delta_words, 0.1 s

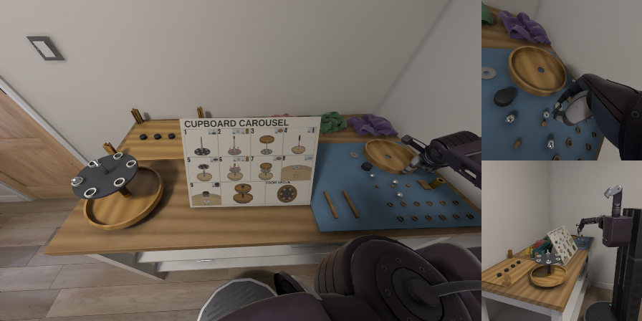R 581 432 359, -3 100 9, 87 -2 50, 6, tips 12 26 104, 13 53 105, 6 37 55, -8 33 49, -18 33 45. Base. Head -26 47. Camera 527, 0 73 68, 100 0 0

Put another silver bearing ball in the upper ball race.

R left 51 up 30 near 10 tipaway 4 ccw 9 tipleft 2 close 6t501509498i501490497m500500499r500501499l500500499 B500500500
